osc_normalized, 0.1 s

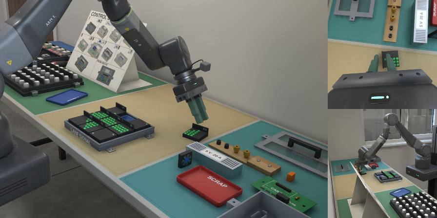R 606 -291 875, 2 -51 -86, -100 -3 0, 22. Base. Camera -304 -827 1327, 74 56 -38, 62 -79 5

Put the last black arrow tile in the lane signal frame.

[0.001, 0.002, -0.044, 0.000, 0.000, 0.000, 0.61, 0.000, 0.000, 0.000]
